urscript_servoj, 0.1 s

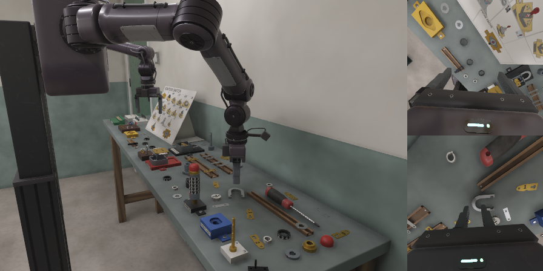R joints 91 53 -124 92 -56 -1 -21, 464 -318 49, 0 0 -100, -51 -86 0, 28. L joints 121 78 -134 118 -75 -1 -3, 380 364 171, 0 0 -100, 77 -64 1, 110. Torso joints 848. Base. Camera 1 -1018 411, 43 87 -26, 89 -45 -1
servoj([1.5911, 0.9254, -2.1722, 1.6126, -0.9782, -0.0125, -0.3582]) # right
rq_move(191) # right
servoj([2.1155, 1.3635, -2.3319, 2.0508, -1.3133, -0.0102, -0.0542]) # left
rq_move(0) # left
set_torso([0.848])
set_base([0.000, 0.000, 0.0000])

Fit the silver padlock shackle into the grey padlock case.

servoj([1.5394, 0.9130, -2.1443, 1.5807, -0.9653, -0.0263, -0.3723]) # right
servoj([2.1088, 1.3602, -2.3350, 2.0477, -1.3044, -0.0135, -0.0548]) # left
set_torso([0.851])
set_base([0.000, 0.000, 0.0002])
